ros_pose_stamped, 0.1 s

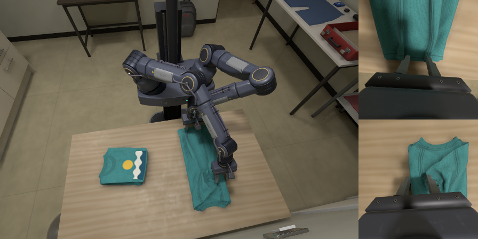R 637 134 63, 38 0 -93, 0 -100 0, 45. L 313 49 55, 0 0 -100, 0 -100 0, 45. Base. Camera 802 -128 969, -51 11 -85, 19 98 1
right_pose: {position: {x: 0.6372, y: 0.1339, z: 0.0631}, orientation: {x: 0.981, y: -0.001, z: 0.192, w: 0.002}}
right_gripper: {position: 0.0449}
left_pose: {position: {x: 0.3135, y: 0.0494, z: 0.0550}, orientation: {x: -1.000, y: 0.001, z: -0.002, w: 0.000}}
left_gripper: {position: 0.0449}
base: {forward: 0.0000, left: 0.0000, turn_left: 0.000}

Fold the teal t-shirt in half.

right_pose: {position: {x: 0.6362, y: 0.1341, z: 0.0756}, orientation: {x: 0.981, y: -0.001, z: 0.192, w: 0.002}}
left_pose: {position: {x: 0.3133, y: 0.0489, z: 0.0663}, orientation: {x: -1.000, y: 0.001, z: -0.001, w: 0.000}}
base: {forward: 0.0000, left: 0.0001, turn_left: 0.000}
